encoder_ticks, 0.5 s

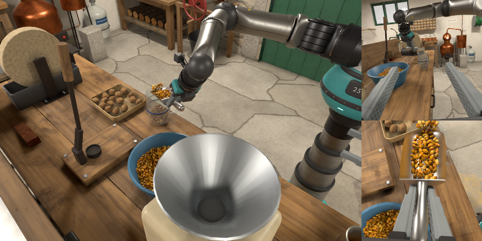R joints 111 64 -116 96 -108 101 143, 398 -447 191, -6 -53 -84, -91 37 -17, 17. L joints -13 18 14 133 -69 79 -57, 258 48 240, 13 -99 7, -99 -13 1, 80. Torso joints 284. Camera 872 42 723, -54 -52 -67, -68 73 -1
3307,2777,726,3138,814,3194,3676,17,1906,2248,2208,3566,1268,2948,1401,80,284

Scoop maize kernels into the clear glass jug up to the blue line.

3330,2840,807,2990,941,3139,3586,0,1905,2248,2208,3566,1268,2948,1401,80,284
